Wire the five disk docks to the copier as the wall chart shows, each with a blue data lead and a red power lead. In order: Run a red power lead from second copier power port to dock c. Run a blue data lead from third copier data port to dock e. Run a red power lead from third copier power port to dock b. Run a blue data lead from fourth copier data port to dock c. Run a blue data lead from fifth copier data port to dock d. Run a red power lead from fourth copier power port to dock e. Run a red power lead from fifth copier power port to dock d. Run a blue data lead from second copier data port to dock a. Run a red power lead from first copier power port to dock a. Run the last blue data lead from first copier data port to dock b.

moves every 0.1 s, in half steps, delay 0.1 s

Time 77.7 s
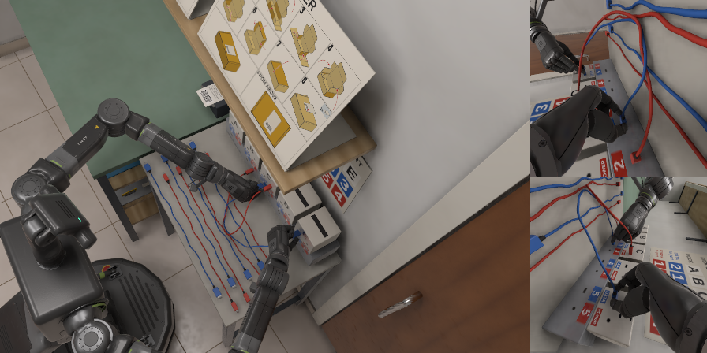C565 R554853363569559541450499587007t514533624i517564626m506545563r490543556l478542551e501820253 L526873411572556540450502587008t515470624i515438626m506455563r490457556l478458551e412829448

R451494470502508494500t501497500i500503500 L448480473502492501500
R445490463501516496500t500497500i499501500m500499504r500498503l501498502 L441466473503484499500t500501500m500499503r500501504l500500502
R442488461499524497500t500498500i499499499m500498507r500499503l500499503 L438448473503474499500m500500505l500501503
R444486461498532499500m500499509r500498506l501498506 L436436477502466501500i500500499m500501508r500501503l501503504
R452486461500538500500m500500507 L435430483500462500500m500501505r500502504l501502505e508480498
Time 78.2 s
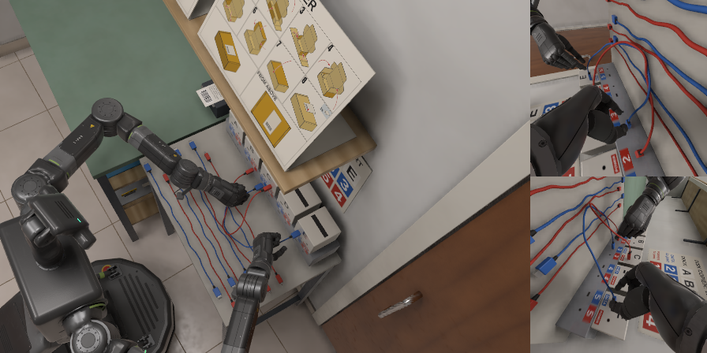C565 R542851355576556533460501592010t515529625i516566626m506543568r490542559l478540553e496817242 L513866405566556550440500580011t515471624i515435626m506455567r490458560l478459553e407832450

R459488461500542500500m500501504l500500503 L432430491500458500500m500499503r500502504l500500503
R471492468500542500500r500500502l500500502 L440444503500458500500m500500502l500500503
R481494478500542500500m500500501r500500502l500500502 L453462517502456501500m500500502r500500502
R492500487500542500500r500500502 L468482529502456501500m500500502r500500502
R498500492501542498500r500500502 L478492533502458501500m500500502l500500501
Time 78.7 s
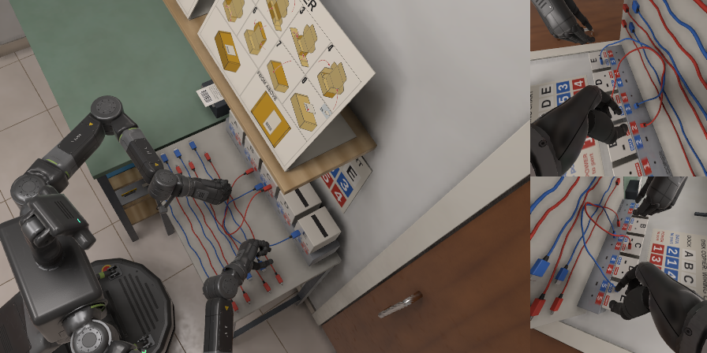C565 R535850346582556505493500600010t515529624i516565625m507543574r490541564l478539559e497820243 L498853406546556569416501555010t515471624i515435625m506456572r490460565l479461558e411828449

R501504496500542500500 L482498538500458500500l500500501
R502504497500540500500r500499501 L483500544500458500500
R505504496498540499500 L480502549500456500500m500500501e514496490
R508504496498542499500 L480502552502456501500
R509506497500542500500 L480502552502458501500
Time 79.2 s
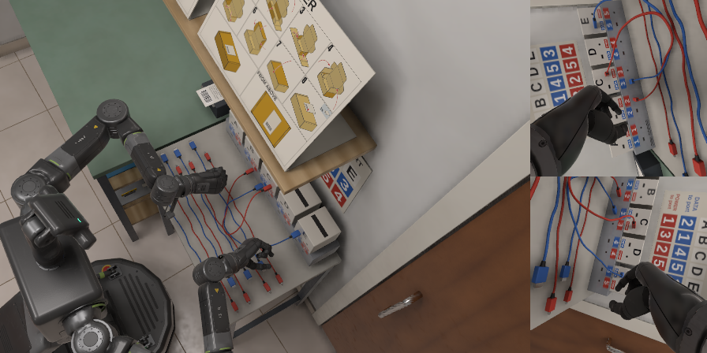C565 R536851343579556477528500596010t515529624i516565625m507543574r490540566l478539559e502821255 L493853417518556581402501522010t515471624i515435625m507456574r490460566l479461559e414828446

R511510498500542500500e518500563 L480504552500458500500
R513512499498542499500 L481504550500458500500
R513510499498540499500 L485504545500458500500
R513512499500540500500 L488506540502458501500
R513514499500540500500 L491510535500460500500
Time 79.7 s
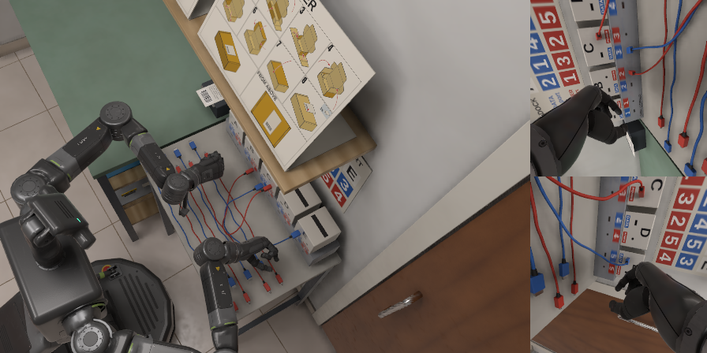C565 R539854342566556451559500581010t515529624i516565625m507543574r490540566l478539559e506822270 L488854429488556582401500486010t515471624i515435625m507456574r490460566l479461559e418830444

R515532496500540500500 L490528541498462499500
R519554493502538501500 L486550550495466497500
R522574493503534502500e500536536 L488572547492470497500e493534500
R521580494505528503500e497538529 L496582536491474496500
R515572496505520503500e496536521 L501574520493480496500
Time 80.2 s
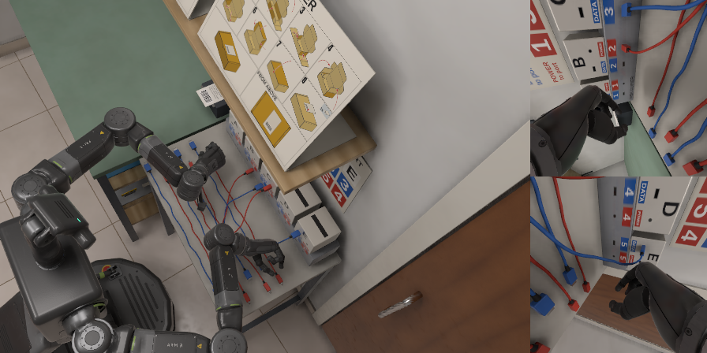C565 R543866340547558434582500558010t515529624i516565625m507543574r490540566l478539559e506830280 L485866439466560573410500457010t515471624i515435625m507456574r490460566l479461559e418836442

R511558495503514502500e497530515 L502558511495486497500
R505534496 L499534504497492498500
R501512498502504501500
hold
hold
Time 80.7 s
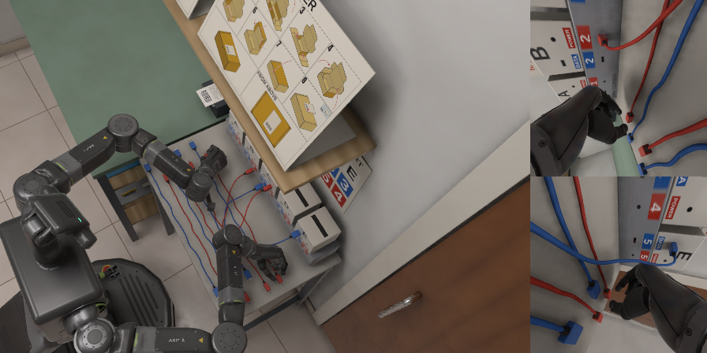C565 R545877339540561431587500550010t515529624i516565625m507543574r490540566l478539559e506834282 L486877441460563567414500449010t515471624i515435625m507456574r490460566l479461559e418841441

hold
hold
hold
R499498502
hold
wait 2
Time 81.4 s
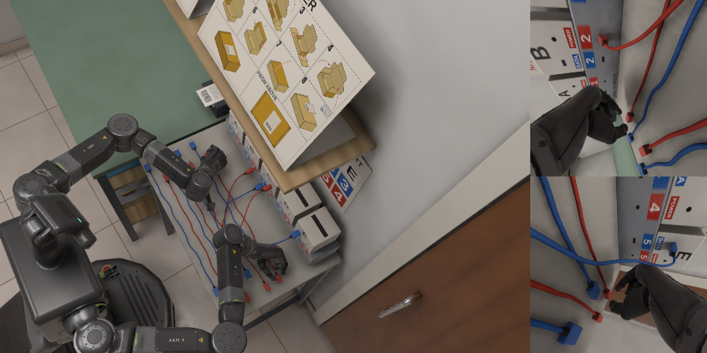C565 R545877339539561431587500550010t515529624i516565625m507543574r490540566l478539559e506834283 L485877441461563567414500449010t515471624i515435625m507456574r490460566l479461559e418841441

R499506502488500492500 L500506500507500504500
R499516502480500487500 L502516501514500507500
R499522502482500488500 L502522501514502507500
R498520499 L500520500
R498516499 L498516499502500501500
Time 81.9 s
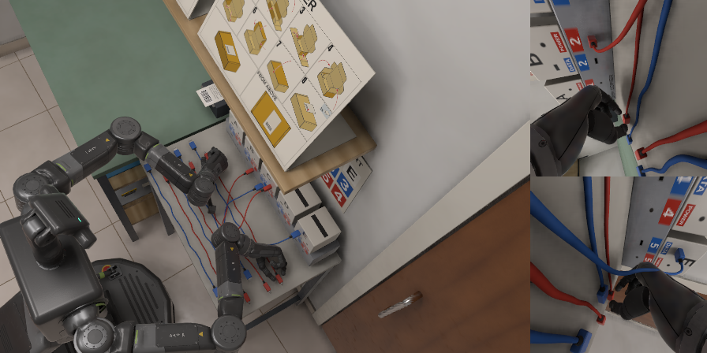C565 R545881340543551425587500550010t515529624i516565625m507543574r490540566l478539559e505836287 L486881442459556572413500450010t515471624i515435625m507456574r490460566l479461559e420842439

R497510498 L497510498
R498504499 L497504498
L498500499
hold
hold
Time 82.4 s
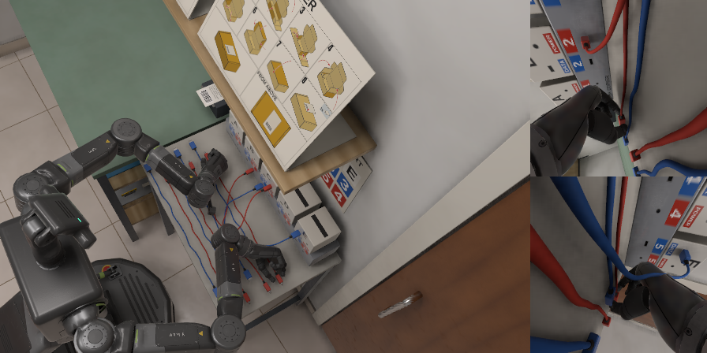C565 R545882339543551425587500550010t515529624i516565625m507543574r490540566l478539559e505837287 L486882442458556572414500450010t514471624i515435625m507456574r490460566l479461559e420843438

Rt500505500i500496500 Lt501497500i501504500
R498500499 L498500499
Rt500505500i500495500
Rt500505500i500495500 Lt500497501i500505500
Rt501505500i501494500
Rt501505500i501493500 Lt500496500i500506500
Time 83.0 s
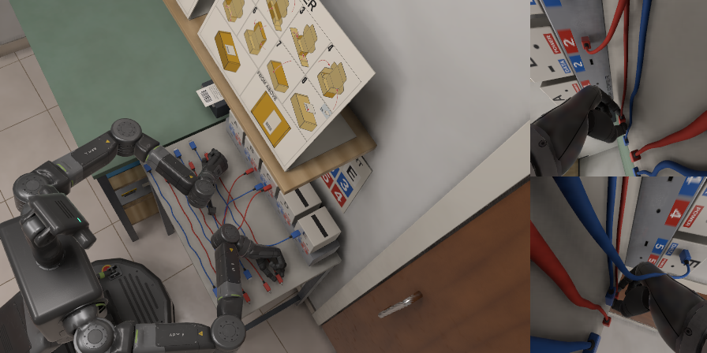C565 R545882339543551425587499550002t515535625i515561626m507543574r490540566l478539559e505837287 L486882442458556572414501450005t515467624i515438626m507456574r490460566l479461559e420843438

Rt501504498i501494498 Lt500494500i501507500
Rt501509497i502489496m500500498r500501498l501500499 Lt500494500i501508500
Rt502514495i503485494m500500497r500500497l501500497 Lt501497499i501506498
Rt502515495i503484494m500500497r500500497 Lt501492497i502511496m500500498r500499499l500500499
Rm500500497r500500497l500500497 Lt502486494i503516493m500500497r500500497l501500497
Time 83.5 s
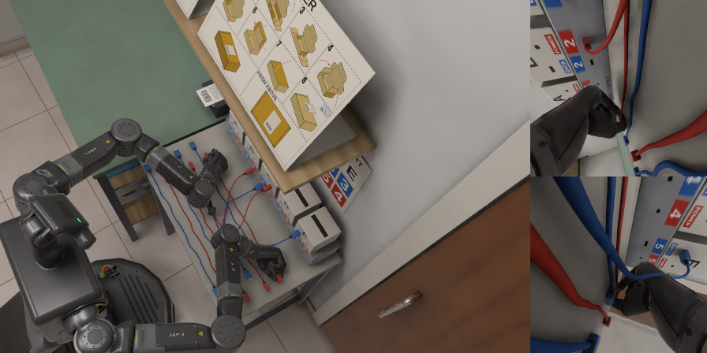C565 R545882339543551425587499550000t515536624i516559626m507543572r490540564l479540557e505837287 L486882442459556572414501450002t515465625i515440627m507456574r490460566l478461559e420843438

Rm500500497r500500497 Lt502485494i503517493m500500497
Rm500500497r500500497l500500498 Li503518494m500500497r500500497l501499497
Rm500500497r500500497l501501498 Li503518494m500500497r500500497l501500498
R497490501 L497492498m500500497r500500497l500500498
R495472504m500500497r500501498l500501498 L499476497m500500497r500500497l500500498
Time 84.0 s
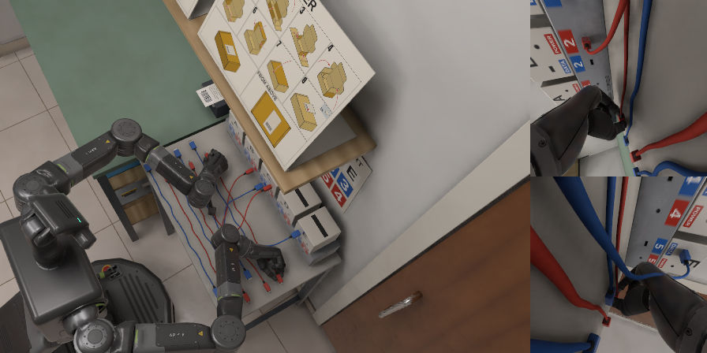C565 R546882339543551425587499550000t515537624i516559626m507544567r490540559l479540554e505837287 L486882442459556572414501450000t515464624i516441626m507456569r490460561l479460555e420843438

R493452507502490501500t501513496i502487496m500500497r500501498l500500498 L500458493500508500500t501487497i502515495m500500497r500500497l500500498
R488440507503476502500t501508497i501491497l500501498 L501448488500520500500t501492498i502510497m500500497l500499498
R486432507502464504500t501507498i501492498m500501499r499501499l500501499e505456453 L499442487500530500500i501508497m500500497r500499498
R484426509502460504500r499502500l500501500e504452447 L500436486500534500500r499498499l500499499
R481424514505460503500m500501501l500500501e502454451 L501434484500536500500
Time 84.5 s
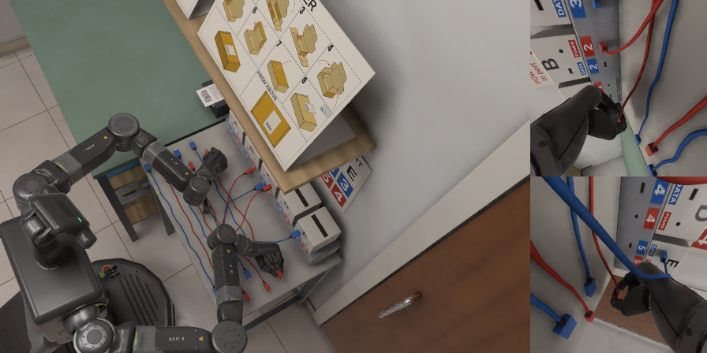C565 R544870342555552435577500564001t515536624i516559626m507544564r490541557l479542551e506828279 L487871440469556577407500463001t515465625i516442626m507456565r490460558l479459552e417837443

R476428522505460503500 L501438481500538500500
R470436528505460503500 L503440478498538499500
R467452528503460502500 L502448475498538499500e474466521
R467470528501458503500 L502458475500536500500
R470478528500458500500 L502468475500536500500
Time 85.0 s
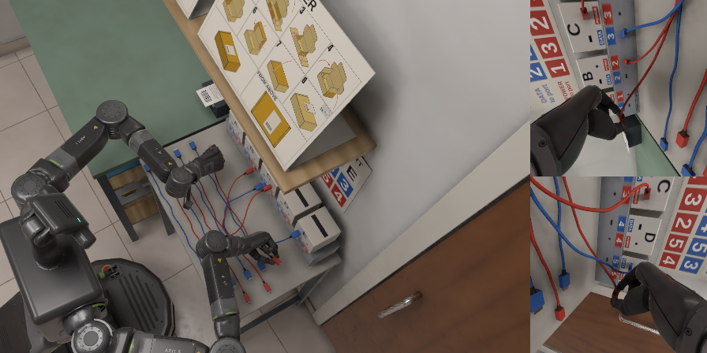C565 R538856348572556458551500586001t515536624i516559626m507545565r490543557l478541552e506822270 L489857435495556583400501494001t515465624i516441626m507456564r490458557l478459552e410829449

R466486530500460500500r500500501 L501478477500536500500
R462492535500460500500 L501480477500538500500
R457494539500460500500 L499482476500538500500
R456494541502458501500e497494486 L501484474500538500500
R455492542502458501500e498492489 L502488472498536499500
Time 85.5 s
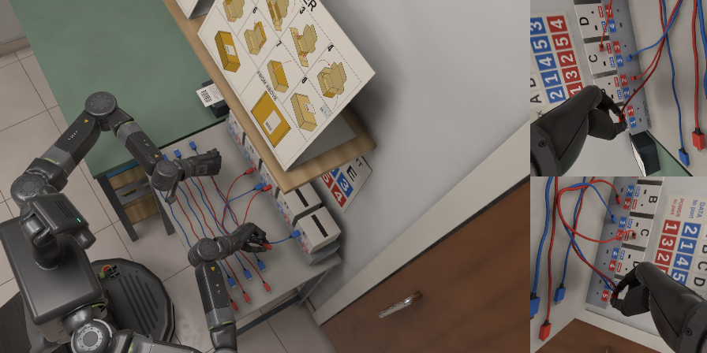C565 R530853358582556485518500598001t515536625i516559626m507545565r490543558l478541552e505821265 L490852429521556580403500525001t515465624i516441626m507456564r490458557l478459552e402827453

R457492543500458500500t501509498i501491497e498492492 L503488473498536499500
R460494538500460500500t501510497i501489496m500500499r500500499 L503488473500536500500
R465496534500460500500t501512497i501488496r500500498l500500499 L504490476500538500500i501510497m500500501l500500501
R471504533502460501500t501514496i502487496 L504492479500538500500i501509498r500499500
R479514539502460501500t502515495i503486495m500500499 L507494483499538502500t501490497i501510497
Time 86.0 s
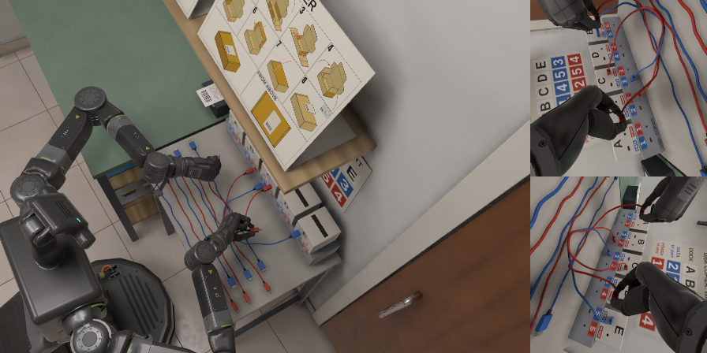C565 R520852369582556514483500599001t515536625i516559626m507545564r490542557l478541552e504820263 L493850422545556570416500554001t515465624i516441626m507456565r490458557l478459552e394826456

R498538542500464500500t502516494i503484494r500501499 L511494483500538500500t501489497i502512496m500499499r500499499l500500499
R526564544500468500500 L517496485498538499500t501488496i502514495m500499498e479486506
R537576553501472498500 L534502492498538499500t502486496i503515495l500499499
R528570567502476497500m500500499 L559508505500536500500t502484495i503515495r500499499
R513556578504482493500 L572514519500532500500i503516494
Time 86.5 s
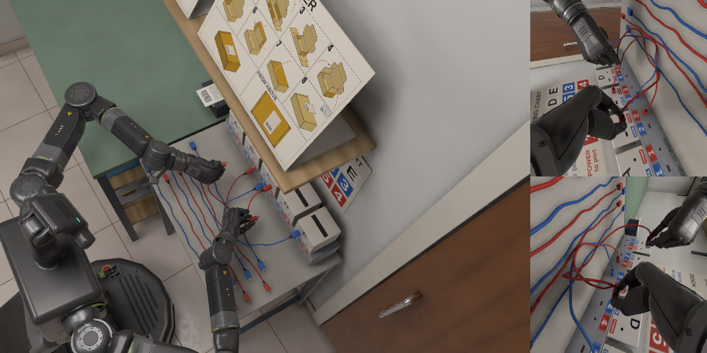C565 R523865382575555536457500590001t514536624i516558626m507545563r490543556l478541551e505826268 L499850418564556552437500578001t515465625i516442626m507455563r490457557l478458552e391823457

R507542584506488492500 L569512527498526499500l501500499
R511528574504494493500 L554510527498518499500
R518516553 L542504523
R519510529501500498500 L529502514t502487496i501514495
R511504512t502512496i501488496 Lt502491497i501510497
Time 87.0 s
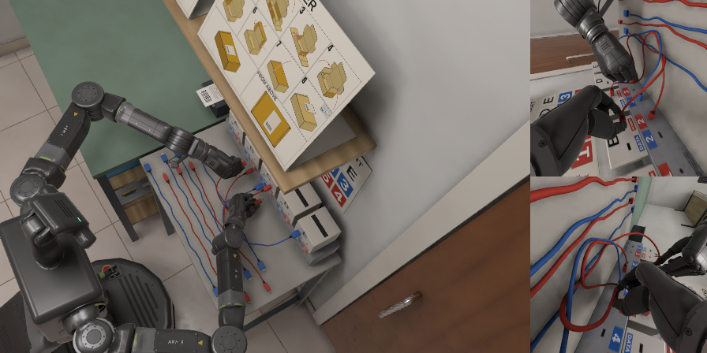C565 R527873399575551543450500587001t514536624i516558626m507545563r490543556l478541551e506832282 L514853424572556541450500587001t515464625i517442626m507455563r490457556l478458551e397820455

Rt501508498i500492498 L503498499t502493498i501508498l500500501
Rm500500501r500499501 Lt501492498m500501501r500501501
Rm500500502l501500501 Li501509497l500501501
Lm500501502r500501501l501501501
hold
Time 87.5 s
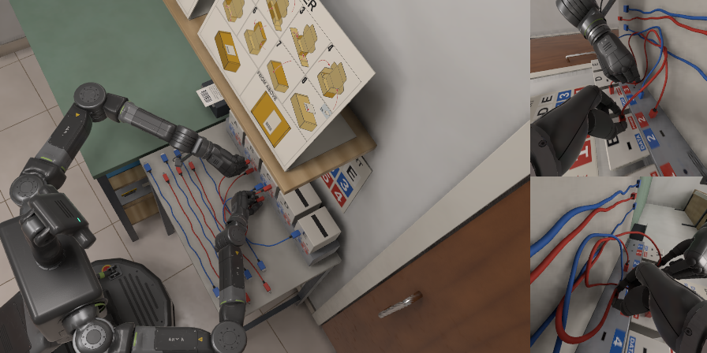C565 R528874400575551543450500587002t514535625i516559626m507545564r490542557l478541552e506832282 L515853424572556541450500587001t515465625i516442626m507456564r490458557l478459552e398820455

hold
hold
hold
R503496499 L503498499
R506496502500502500500 L506498502499500502500
R508496506500504500500 L508498503
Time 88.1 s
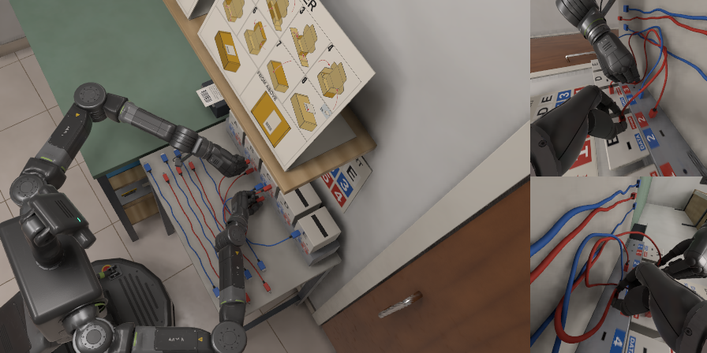C565 R529874400575551543450500587002t514535625i516559626m507545564r490542557l479541552e506832283 L515853424572556541450500587001t515465625i516442626m507456565r490458557l479459552e398820455

R508496506 L508498503499500502500
R507496504 L508498503
R508496503 L508498503
R508498503 L508498503
R509498504t502511497i502490497 L507498504t502491497i501508498
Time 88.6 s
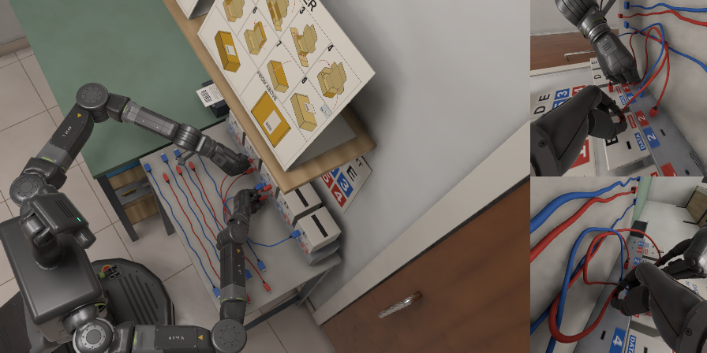C565 R531874401575551542452500588002t514535625i516559626m507545564r490542557l479541552e506832284 L518853425571557541450500587001t515465625i516442626m507456565r490458557l479459552e400820454

Rt502513496i502488496 Lt502490497
Rt502514496i502487496m500500499r500501499l500500499 Lt501489497i501510497m500499499
Rt501515495i502485495 Lt501488496i502513495r500499499l500499499
Rt502517494i503484494 Lt501487496i503514495m500499498
Ri503483494 Lt501485495i503515495
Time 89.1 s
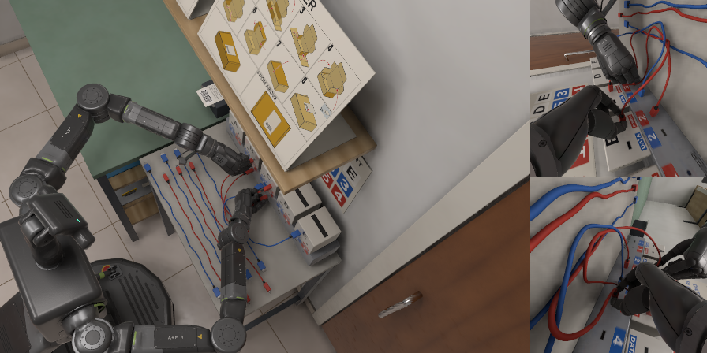C565 R531874402575551542452500587001t515536625i516558626m507545564r490543556l479541551e506832285 L518853425571557540450500587001t516464625i516442626m507455564r490457557l478459552e400820454

Rt502517494 Lt501484494i503516494
Rm500500499 Lr500500499
R507498500t503524491i504477490 L502498504t502478491i503524490
R512498501t503529488i505472487 L506498506t502473488i504528487
R516498501 L509498508
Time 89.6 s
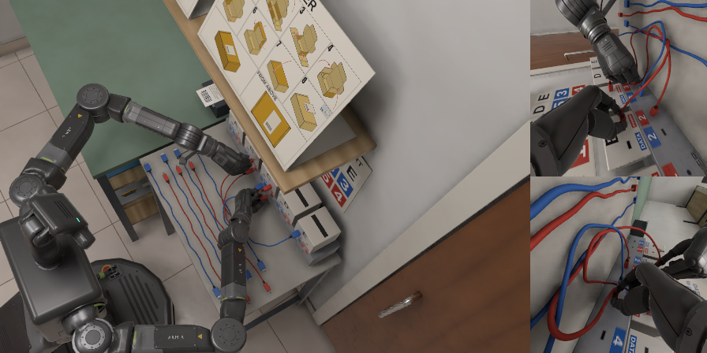C565 R531874402575551542451500587000t515536625i516558626m507545563r490543556l479541551e506832285 L518853426571557540450500587000t516463624i516442626m507455563r490457556l478458551e401820454

R519500503502502497500i505472486 L511498512
R521500504504502493500 L513500516
R524502504506502492500 L515502517
R524502504503502492500 L515502517
R523502506503502492500 L513500516
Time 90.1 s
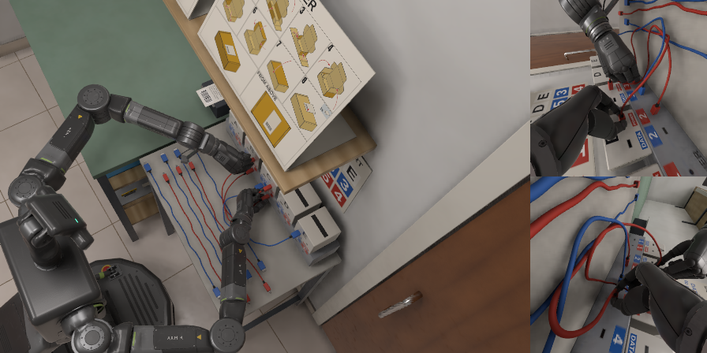C565 R533874402577547543451499587000t515536625i518557626m507545563r490543556l479541551e505835285 L520853427571558540451501587000t516463624i516442626m507455563r490457556l478458551e402820453

R523502506502502494500 Le507494497
R524502504502502497500 L514500514
R519502503 L511500512
R512500501 L506498506
R503498499e501494498 L499498502
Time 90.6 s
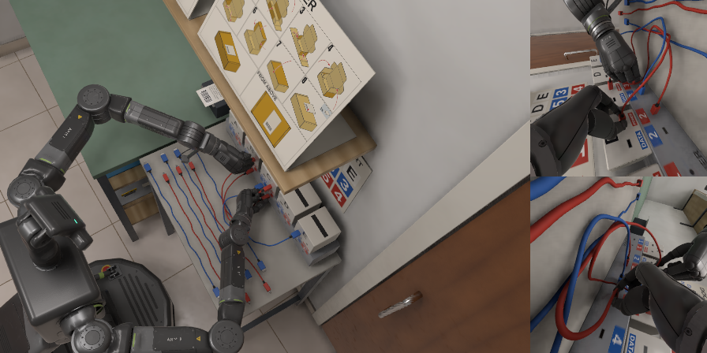C565 R533874403579543544452499587000t515536625i518557626m507545563r490543556l479541551e505838285 L520853427571558540451500587000t517463624i516442626m507455563r490457556l478458551e402819453

R495496497 L493496496
R491496496 L492496494
hold
Rt503526489i503476489r500500499 Lt501481493i504522491m500500499
Rt503519493i502483493l500501500 Lt500488496i503515495l500500499
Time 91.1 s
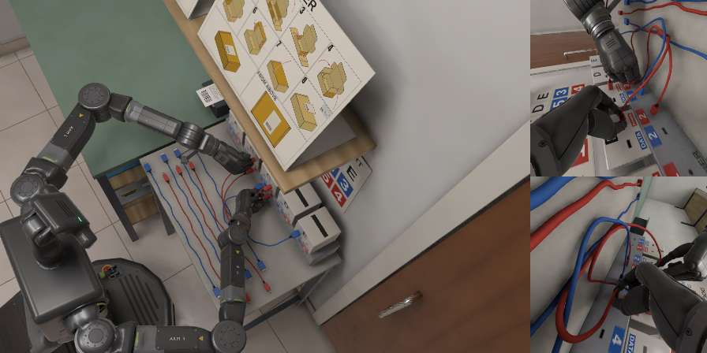C565 R533874402579543543452500588000t514536625i517557626m507545563r490543556l479541551e505837284 L519853427571557540450500587000t516463624i516442626m507455563r490457556l478458551e401819454

Rt503521492i502481492 Lt500486495i503516494
Rt503522492i502480492 Lt500488496i501513495
R492496497t503515495i502486495m499500502r500499502l500499501 L494496494t500496499i500505499l500500501
Rt502501498i501499498m499499504r500499503l501499503 Lt501500500i500499500
R491496496t502492499i500508499m499499509r500498508l500498505 Lt501501500
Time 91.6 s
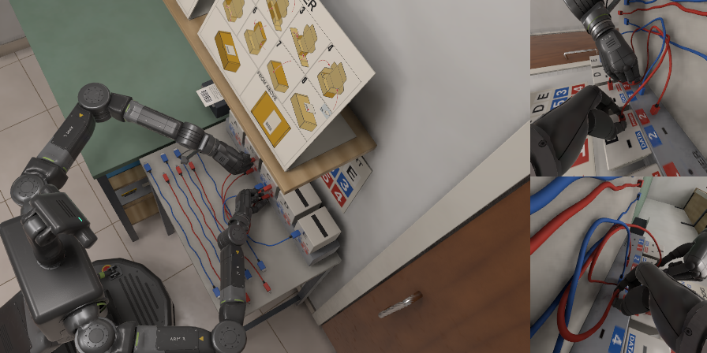C565 R532874402579543543452500588001t514536625i516558626m506545564r490542557l478542551e505837284 L519853426571557541450500587002t515465625i516441626m507455562r490457556l478458551e401819454

R489496495t502491500i499509500m500499506r500499505l500498505 L490496493t501501500i500499500
R477494487494500508500t501491500i498510500m500500503 L477496487501500498500t501502500i500498500
R466490480492500516500t500496500i499504500m500500502r500500502l500500502 L462496477501498498500t500505499i499494499m500500502r500501502l501500501
R455476470489506519500m500500502l500500502 L448494470501492498500t500507500i499493499m500500504l500500501
R448464463492516516500t500501500i500499500m500500502r500500502 L439490469501484498500m499501508r500502506l501502504
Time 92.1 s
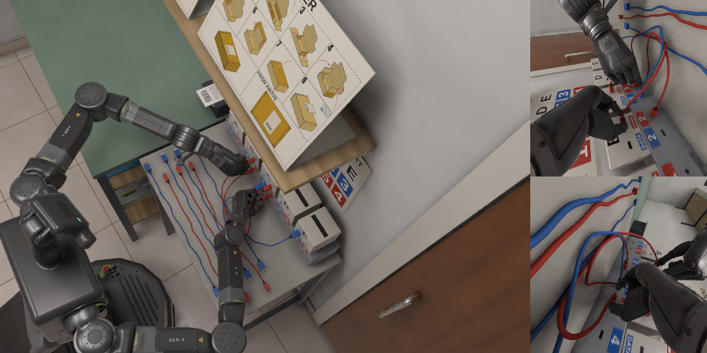C565 R527873399576550542452499588015t515526624i515568625m506544571r490541563l478540557e506833281 L514853423571557542449500586008t515469624i516436626m507455563r490458557l478458552e396820456

R444444458495528511500m500500502r500500502l501500502 L432486469502472501500i500498500m499501505r500501504l501503504
R444430453497536505500m500500502e502476501 L430484472502464501500m500503505l501502505
R451422448499540502500r500499501e503468507 L426482482500458500500i500501500m500501504r500500502l500501504
R458428443500542500500 L426486496501458498500l500500503
R476448443500542500500 L438492509500458500500r500500502
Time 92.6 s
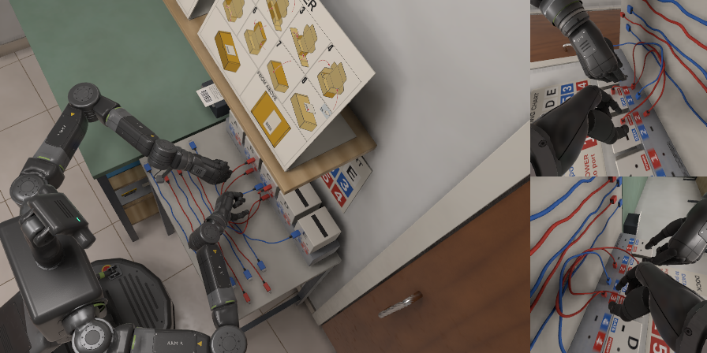C565 R514858387580556520476500597014t515527624i515568625m506543574r490540566l479540559e506826281 L496849418558556559429500570013t515474625i516433626m506458572r490459562l478461558e392824457

R493466450498542499500 L456498516500458500500m500499502r500500502
R508484455498544499500 L470502521500456500500r500500502e527498492
R515490459500544500500 L477504523502456501500r500500502
R522496457501544498500 L479506532502458501500
R525500454499542497500 L476508537501458503500r500501501
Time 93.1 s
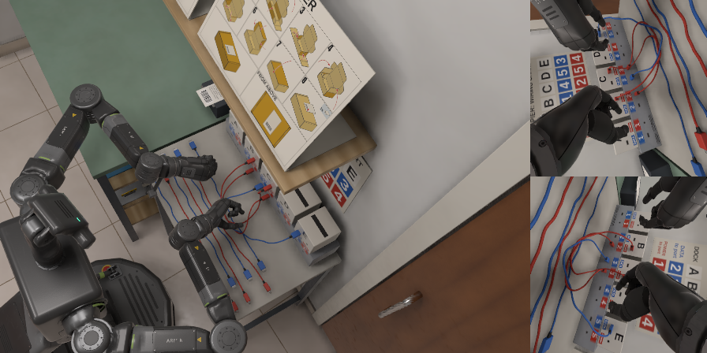C565 R515853375582556491512500599014t515527624i515568625m506543574r490540566l479540559e506825285 L486850424534556576409501541014t515474625i516433626m506457574r490459565l478461559e396825456

R529504449498542499500e499498509 L474510543501458503500
R530502448500542500500e499496504 L475508546502458501500
R532502449500542500500 L475508546502458501500
R530504451498542499500 L473508544500458500500
R527504456498540499500 L478508541500458500500
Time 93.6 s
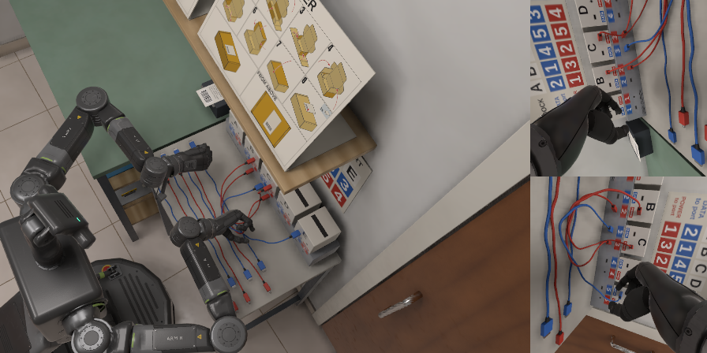C565 R522854362574556463545500589014t515527624i515568625m506543574r490540566l479540559e506825286 L479852436505556583400500506014t515474625i516433626m506456574r490460566l478461559e399826454

R525504459500542500500 L480508537500458500500
R523506465500542500500 L483510532502458501500
R522512467500540500500 L486516532502460501500
R527532463502536501500 L483536539498462499500e512516493
R533556457505532503500 L481558547495466497500e493524500
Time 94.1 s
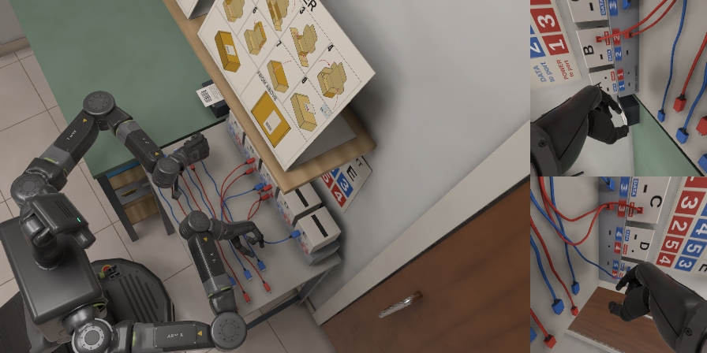C565 R528856351557556440573500569014t515527624i515568625m506543574r490540566l479540559e506829289 L474856445476556579404500472014t515474625i516433626m506456574r490460566l478461559e404829452

R530576465508528506500 L487576542491472496500e491536499
R523582479508524506500 L496584528491476496500e500542493
R516572491507518504500 L502574516492482497500
R512552496505512503500 L503554509495488497500
R506528499503506502500 L499528504
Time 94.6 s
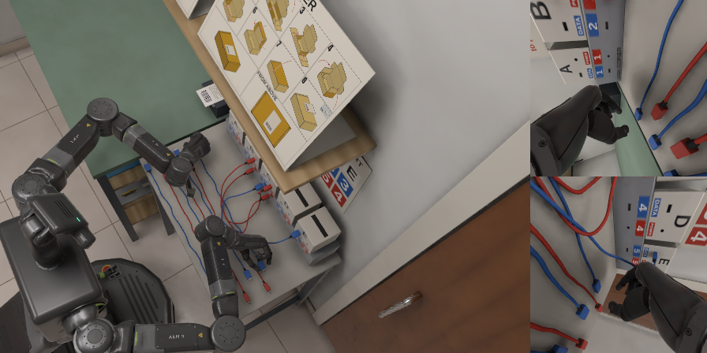C565 R533874345541562433586500552014t515527624i515568625m506543574r490540566l479540559e505838288 L472874452462562569412500452014t515474625i516433626m506456574r490460566l478461559e403837451

hold
L498498499500500500500
hold
hold
R500508500492500494500 L499506497509500504500
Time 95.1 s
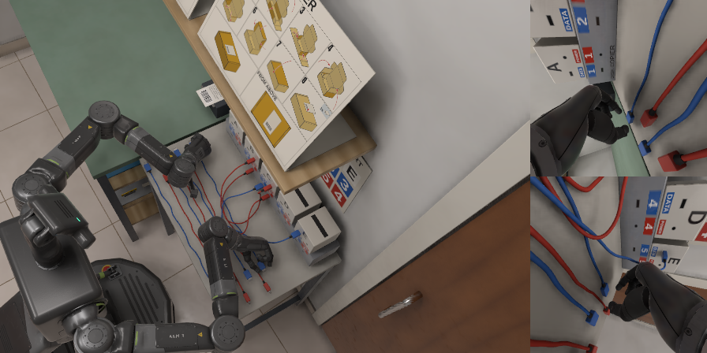C565 R534877345539563433586500550014t515527624i515568625m506543574r490540566l479540559e504839288 L472877453461563568413500450014t515474625i516433626m506456574r490460566l478461559e403838451

R501518503485500490500e498500525 L499516497516500508500
R501520503487500491500 L499522497
R501514503 L498520499505500503500
R497508505 L498514499
R491504511 L499510497
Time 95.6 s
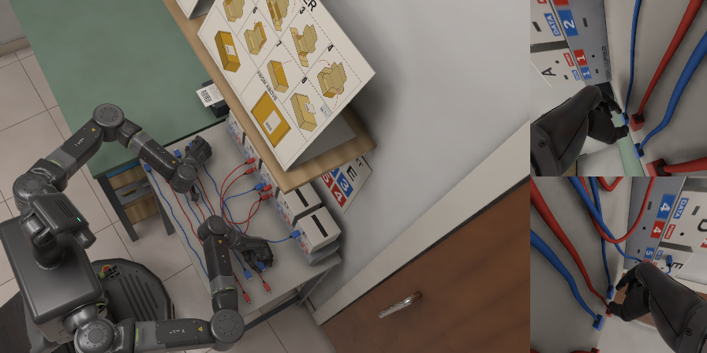C565 R534880346542556428587500550014t515527624i515568625m506543574r490540566l479540559e504840292 L472881453459556572413500450014t515474625i516433626m506456574r490460566l478461559e406841449

R489500517 L499504497
R488498518 L498502499
R490500515 L498502499500500500500
R492504509
R495506504
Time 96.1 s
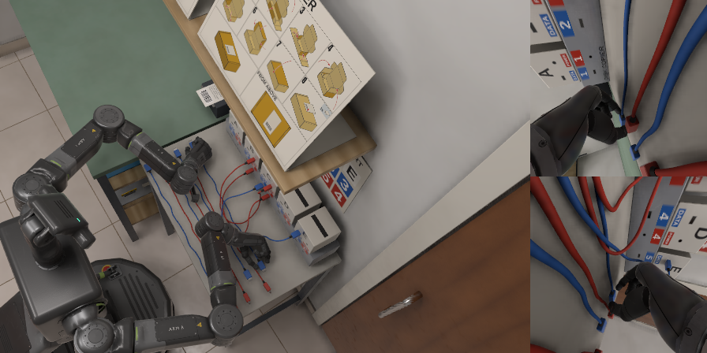C565 R532881350542556428586500550014t515527624i515568625m506543574r490540566l479540559e503841296 L472882453459556572413500450014t514474625i515433626m506456574r490460566l478461559e406841449

R496504499
Lt501499499
hold
R499500497
Rt502499501 Lt502500500
hold
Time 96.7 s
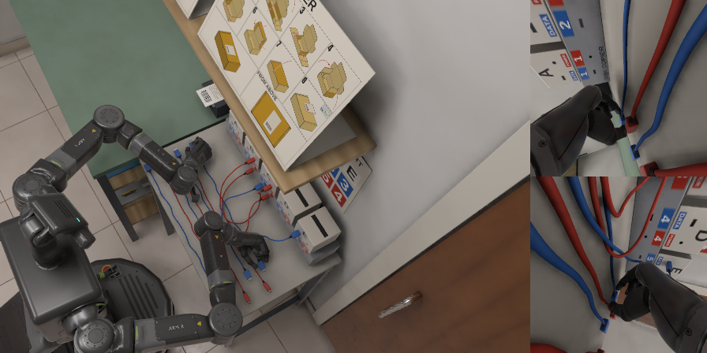C565 R531882350542556428586500550013t514527624i515568625m506543574r490540566l479540559e503841296 L472882453459556572413501450013t514473624i515433626m506456574r490460566l478461559e406841449

Rt502504500i500496500 Lt501497501i501506500
Rt501505500 L498500499
Rt501505500i500496500 Lt501496500
Rt501504500i501495500 Lt501494500i501508500
Rt501505500i501495500
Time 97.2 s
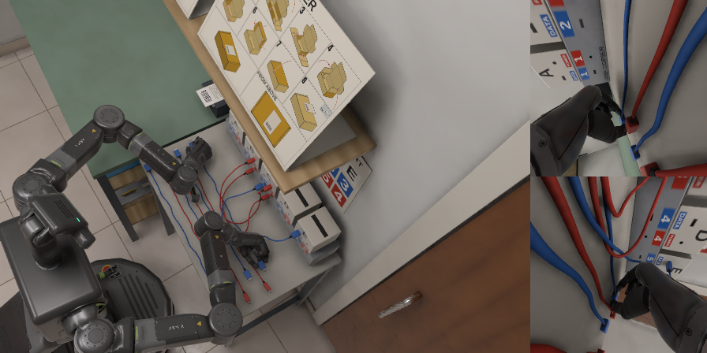C565 R532882350542556428586500550008t514531624i515565626m506543574r490540566l479540559e503841296 L472882453459556572413501450009t515470625i515436626m506456574r490460566l478461559e406841449

Rt501505500i501494500 Lt500495500i501509499
Rt501501499i501497499 Lt500496499i501508498
Rt501508498i501490498m500500499r500500499l500500499 Lt501491497i502513496m500500498r500499498l501500499
Rt502514496i503484495m500500497r500500497l500500497 Lt502486495i503518493m500500497r500500497l501500497
Rt502516495i503482494 Lt502485495m500500497
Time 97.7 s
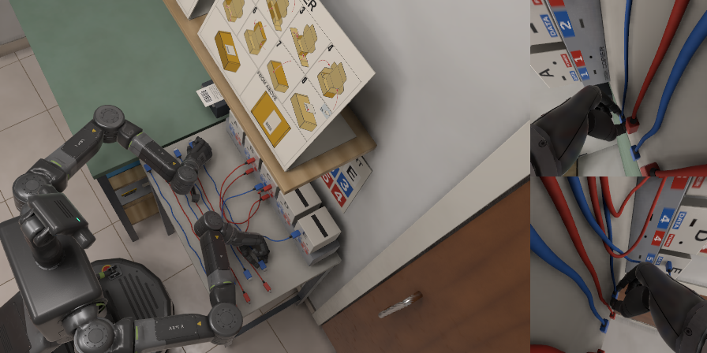C565 R532882350542556428586499550004t514534624i515563626m506544574r490540565l479540559e503841296 L472882453459556572413501450005t515468625i515439627m506456573r490460565l479461558e406841449

Rm500500497r500500497l501500497 L497500498t502484495i503518494m500500497r500500497l501500497
Rm500500497r500500497 Lm500500497r500500497
R497490501m500500497l501501498 L498488496m500500497l500500498
R496472502m500500497r500500497l500500498e505478503 L499470494m500500497r500500497l500500498
R492450504500490500500t501513496i502485496m500500497l500500498e509460497 L501450491500508500500t502486496i503515495m500500497l500500498
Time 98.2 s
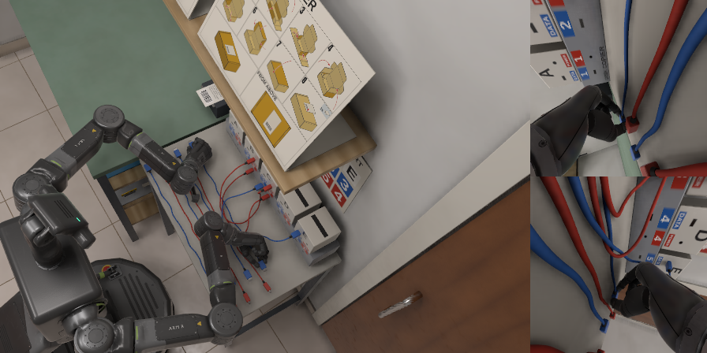C565 R531881350542556428586500550003t515534624i515562626m506544569r491540561l479540555e503840296 L472881452459556572413500450005t515468624i515440626m507456568r491460561l479461554e406840449

R488438507500476500500t501509497i501490497m500500497r499500497l500500498e513454480 L502442487500522500500t501491498i502511497m500500497r500499497l500499498
R486432507500464500500t501508498i501491498m500500497r499501498e513456466 L501434484500534500500t501492498i501509497m500500497r499499498e470458523
R484428509502460501500m500501498l500501499e510456459 L501426481500540500500t501491498r499499499
R485428512502458501500r500502500 L505422474500540500500r499498500l500499500
R483434515500458500500 L511424466500540500500
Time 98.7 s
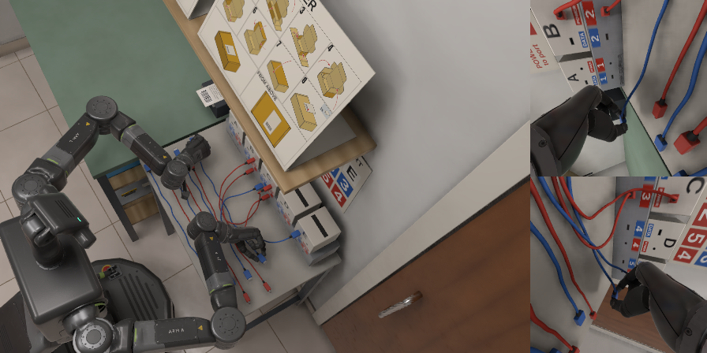C565 R529866353558556441572500570005t515534625i515562626m507545565r490540558l479541552e506829289 L473866449476556580404500471005t515469625i515440626m507456564r490459558l479460552e400830454

R482446517500458500500 L518434459500540500500
R481458518500458500500 L521448454500540500500
R481470518500460500500 L522466452500540500500
R482476517500460500500 L522478452500540500500
R482482517500458500500 L525484447498540499500t501490497i501510497m500500501
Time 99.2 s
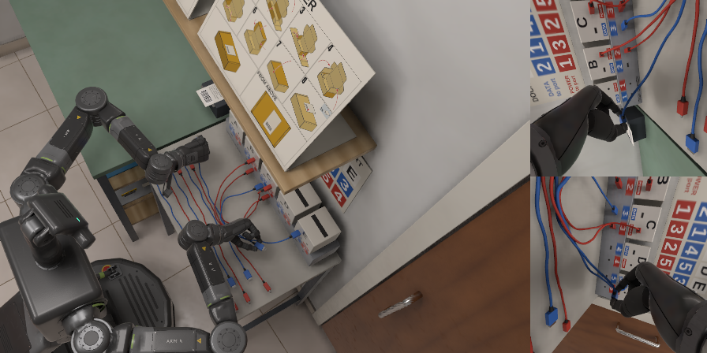C565 R526855359575556464543500590005t515534625i515562626m507545564r490542558l479541552e506824280 L479853439504555583400500505005t515469625i515440626m507456564r490458558l478459552e397826455

R481486518500458500500e498488456 L532486437498542499500i501509497e504490501
R479488520502458501500m500500501e497488457 L538486429500542500500
R481490521502458501500t501510497i502490496 L539486427500540500500
R481492521502458501500t501511497i502488496m500500499r500501499 L539486427500540500500t501490497i502511497
R481496521500458500500t501513496i502487496r500501498l500501499 L538488429498540499500t501491498i501510498m500500499r500500499
